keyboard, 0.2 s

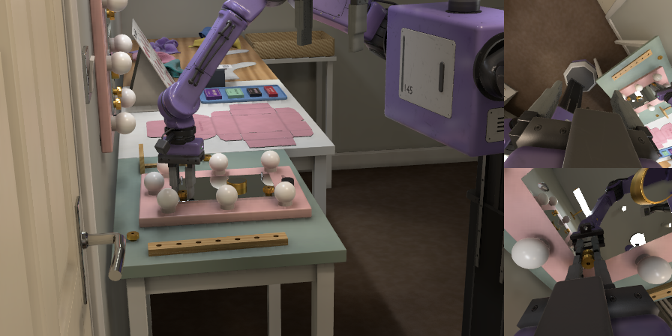R -169 614 1724, 0 100 0, 98 0 -19, 24. L 121 208 1298, 0 100 0, -73 0 68, 94. Base. Camera 662, -1 31 95, 100 2 0

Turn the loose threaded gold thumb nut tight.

R> x24
